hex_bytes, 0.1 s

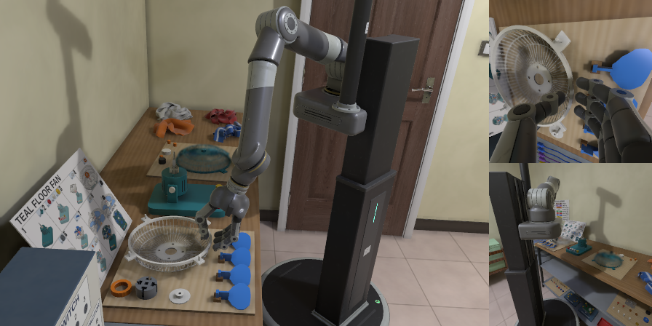R -54 729 1046, -36 93 1, 93 36 -1, 17, tips 0 -21 176, 30 18 178, 0 19 178, -30 19 178. Base. Camera 805, 2 42 91, 100 -6 0

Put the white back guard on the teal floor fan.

80181682D800800800E43800800800800800800800800800800800800800800800
